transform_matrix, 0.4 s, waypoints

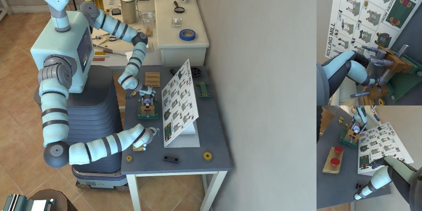R 402 -314 170, 0 0 -100, 50 87 0, 81, tips 13 -10 103, 18 88 105, 3 89 105. L 359 13 120, -3 32 -95, -100 -9 0, 35, tips 14 -15 105, 17 -63 105, 3 -62 104. Base. Camera 466 -918 1113, -3 66 -75, 100 5 0
right matrix: -0.866 0.500 0.004 0.402 0.500 0.866 -0.001 -0.314 -0.004 0.000 -1.000 0.170; gripper: 0.081; thumb: 0.013 -0.010 0.103; index: 0.018 0.088 0.105; middle: 0.003 0.089 0.105
left matrix: 0.086 -0.996 -0.028 0.359 -0.942 -0.090 0.324 0.013 -0.325 -0.001 -0.946 0.120; gripper: 0.035; thumb: 0.014 -0.015 0.105; index: 0.017 -0.063 0.105; middle: 0.003 -0.062 0.104
base: 0.000 0.000 0.000

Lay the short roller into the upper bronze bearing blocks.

right matrix: -0.866 0.500 0.004 0.401 0.500 0.866 -0.003 -0.313 -0.005 -0.001 -1.000 0.171; index: 0.018 0.090 0.104; middle: 0.003 0.090 0.105
left matrix: 0.085 -0.996 -0.031 0.359 -0.945 -0.091 0.315 0.015 -0.316 0.002 -0.949 0.119; gripper: 0.020; thumb: 0.014 -0.051 0.091; index: 0.017 -0.039 0.098; middle: 0.004 -0.049 0.101
